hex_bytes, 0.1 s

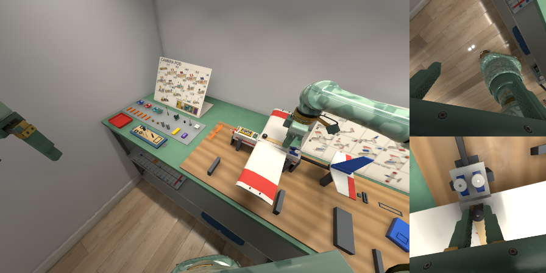R 330 413 363, -1 100 0, -56 0 -83, 19. L -379 234 165, 0 100 0, 99 0 14, 110. Base. Head -8 46. Camera 564, 0 72 69, 100 0 0

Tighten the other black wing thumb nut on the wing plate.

800800800800800800DF4800800800800800800000800800800800800
